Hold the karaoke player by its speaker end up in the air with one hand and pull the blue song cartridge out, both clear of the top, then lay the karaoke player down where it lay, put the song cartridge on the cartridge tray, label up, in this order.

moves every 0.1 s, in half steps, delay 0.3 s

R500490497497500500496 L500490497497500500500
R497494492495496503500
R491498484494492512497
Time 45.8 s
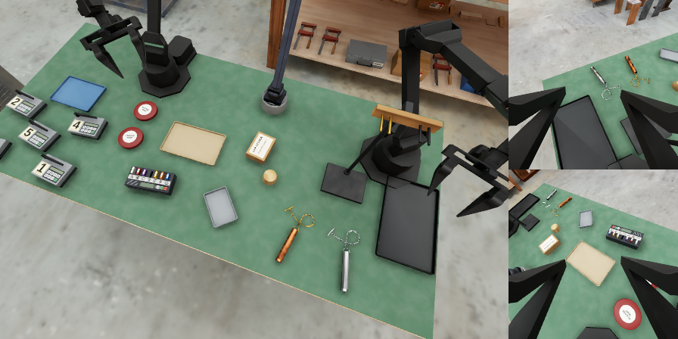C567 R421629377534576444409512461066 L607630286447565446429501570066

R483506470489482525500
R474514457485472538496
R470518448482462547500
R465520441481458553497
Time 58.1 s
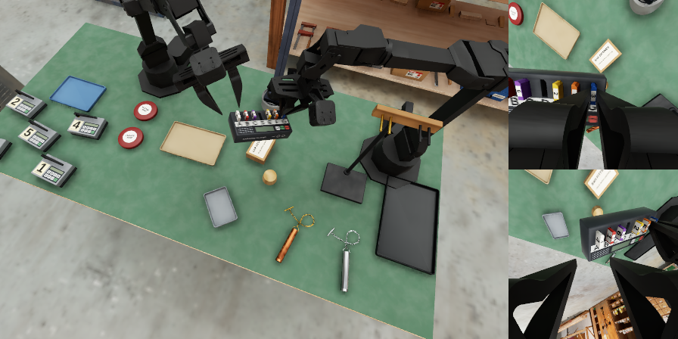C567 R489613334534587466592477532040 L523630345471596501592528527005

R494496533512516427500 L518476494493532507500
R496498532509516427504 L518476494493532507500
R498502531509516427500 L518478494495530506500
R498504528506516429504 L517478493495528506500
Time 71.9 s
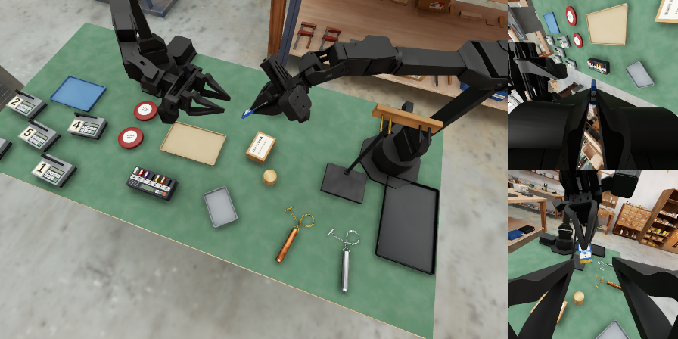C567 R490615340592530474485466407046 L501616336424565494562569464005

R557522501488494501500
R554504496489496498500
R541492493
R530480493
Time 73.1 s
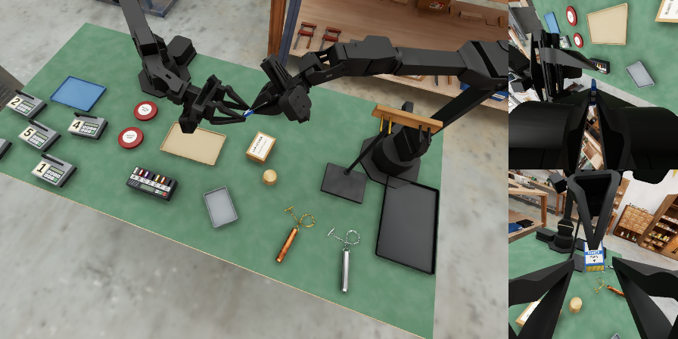C567 R501622339592530476489460409037 L501616336424565494562569464005

hold
hold
L507470495
hold
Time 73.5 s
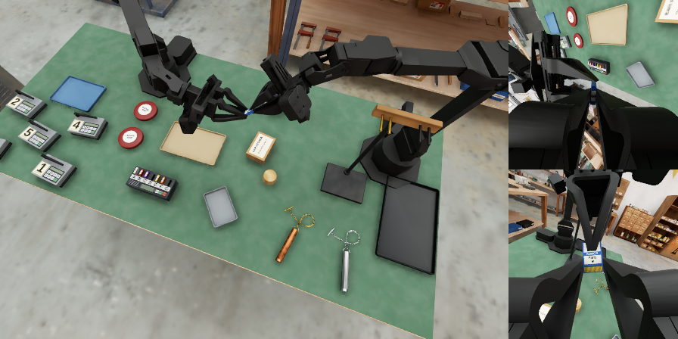C567 R501622339592530476489459409021 L501616336424565494562569464005

hold
hold
hold
L507470495499500508521
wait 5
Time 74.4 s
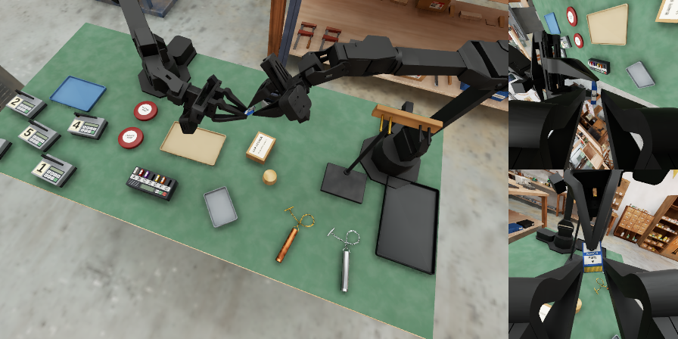C567 R501622339592530476489460409021 L501616336424565495562569463026

R498482501496500498500 L509470496497500507507
R486494498499500498500 L517468496
R476512490505502504500 L527464496498500504513
R467534477514506510500 L537454496
R463560462527512517500 L542448497499500506507
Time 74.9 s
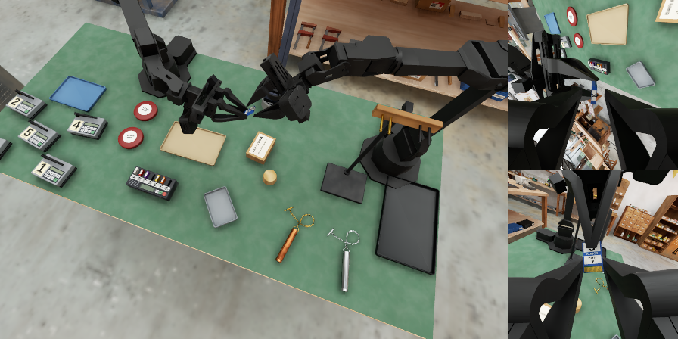C567 R501622339592530476489460409021 L501616336424565495562569463033

R467582450537518525500 L546444499
R471590442542522531500 L543446499499500508508
R471594435542528534500 L539452499499500506500
R464594432540532535500 L529460499
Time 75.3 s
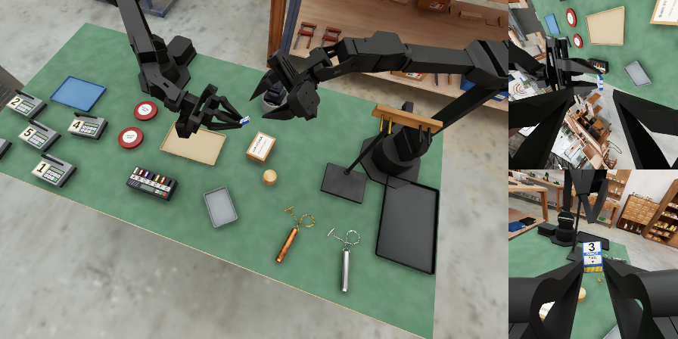C567 R496635334587544477487475404021 L507612336424565495562569463052

R459592429537538535500
R451588424533542536500
R447586420527548535500
R442582416523550535500
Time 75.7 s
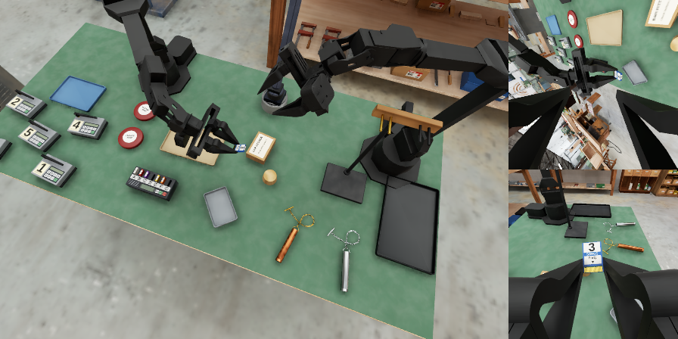C567 R491653325572566478473498404021 L510610337425566495563569463055

R438578414519554533500
R434572414515554531500
R432566416509556530500
R438552424504550527500
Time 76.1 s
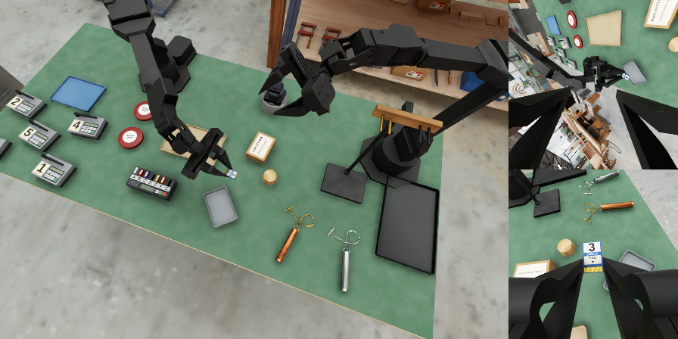C567 R484668316553581475450506414021 L510610337425566495563569463055

R449534436500540520500
R464512452495526513500
hold
R489482478494508502500
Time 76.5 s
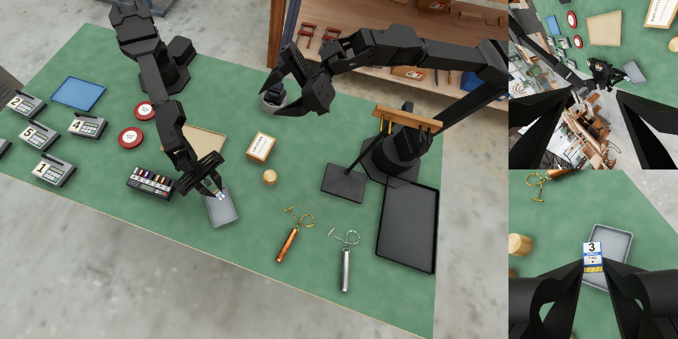C567 R475681306531590469427502431021 L510610337425566495563569463055

hold
R498476484
R503480488
R512490489494502499500
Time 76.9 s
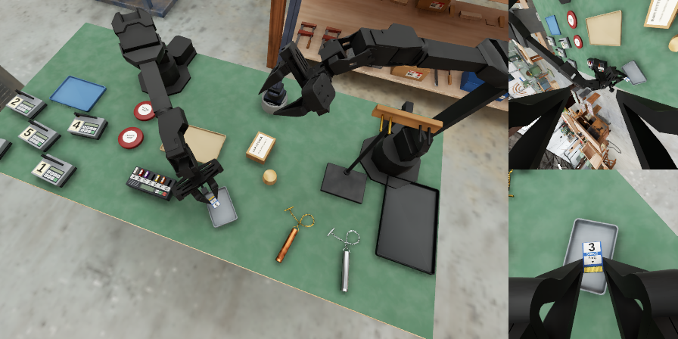C567 R472683303526591468424499435021 L510610337425566495563569463055

R517506490494502502500
R526524491493504505500
R530534493495504506500
R528536495
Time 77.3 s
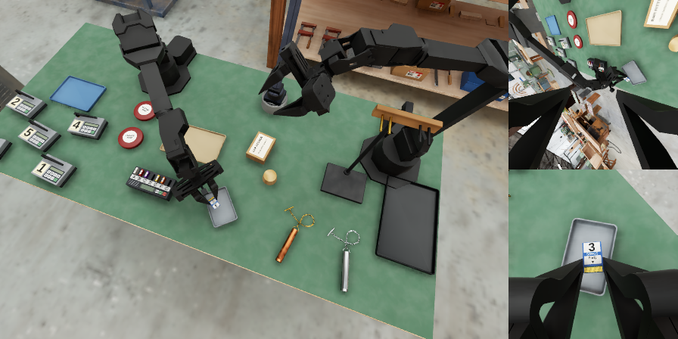C567 R472685303525591468423498436021 L510610337425566495563569463055

R520528493495500503500
R511514492
R507502493
hold
